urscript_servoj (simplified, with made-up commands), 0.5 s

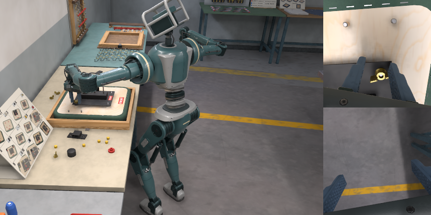R joints 130 103 -116 121 -90 106 -115, 293 -455 186, 0 0 -100, 71 70 0, 110. L joints 59 92 -66 111 89 -84 137, 342 461 110, -2 0 -100, 89 46 -2, 39. Torso joints 397. Base. Camera -1156 1284 1030, 60 -63 -50, -71 -70 4
right: servoj([2.2727, 1.7979, -2.0236, 2.1121, -1.5750, 1.8494, -2.0015])
right: rq_move(0)
left: servoj([1.0251, 1.6143, -1.1554, 1.9415, 1.5525, -1.4574, 2.3868])
left: rq_move(165)
set_torso([0.397])
set_base([0.000, 0.000, 0.0000])

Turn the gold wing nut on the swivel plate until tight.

left: servoj([1.0313, 1.5187, -1.1278, 1.9673, 1.5200, -1.5077, 2.5776])
left: rq_move(164)
set_base([0.000, 0.000, -0.0001])
